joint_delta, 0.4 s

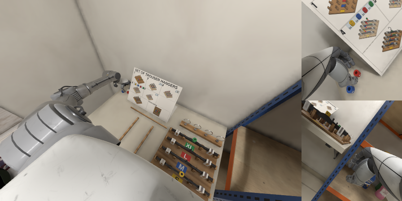R joints -2 59 -116 91 -83 -95 149, 98 -329 812, 49 5 -87, 87 7 50, 26, tips 15 30 134, 25 71 135, 6 72 136, -11 72 131. L joints 12 60 -18 75 81 -45 -31, 575 608 899, 0 0 -100, -94 35 0, 38, tips 14 -24 134, 26 -77 135, 7 -78 135, -11 -44 71. Torso joints 900. Base. Head 33 51. Camera 116 42 1593, 53 34 -78, 55 -84 0

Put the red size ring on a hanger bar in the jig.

R500500500500500500500501t500500500 L513477493462503507470501t500501500r500500500 B500500500
